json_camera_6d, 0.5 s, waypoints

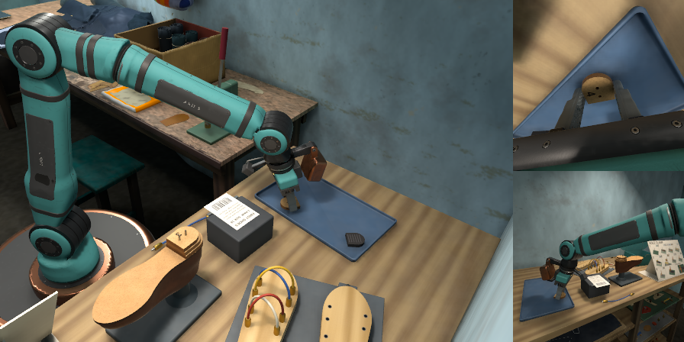R 89 79 1118, 22 75 62, -23 -58 78, 43. Camera 743, 3 -81 -59
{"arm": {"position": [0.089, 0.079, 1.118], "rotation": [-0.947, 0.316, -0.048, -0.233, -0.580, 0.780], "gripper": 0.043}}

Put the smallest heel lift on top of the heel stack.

{"arm": {"position": [0.047, 0.009, 0.993], "rotation": [-0.926, 0.004, 0.379, 0.314, -0.551, 0.773], "gripper": 0.033}}
